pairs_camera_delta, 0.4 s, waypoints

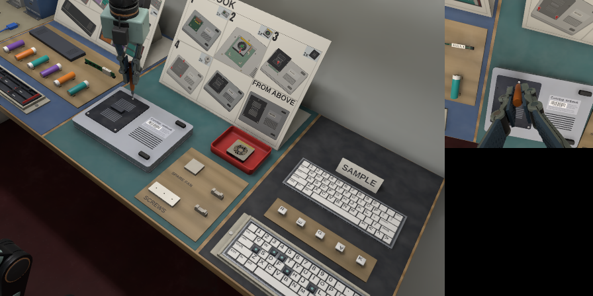R -236 -188 1007, -10 64 76, 98 17 -2, 11. Base. Camera 739, 9 -68 -73

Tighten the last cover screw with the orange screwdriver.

position x=-4 y=+2 z=+3 rotation rx=-5.5 ry=+37.5 rz=+40.5 grip=-5 | base forward=+0 left=+0 turn_left=+0.0
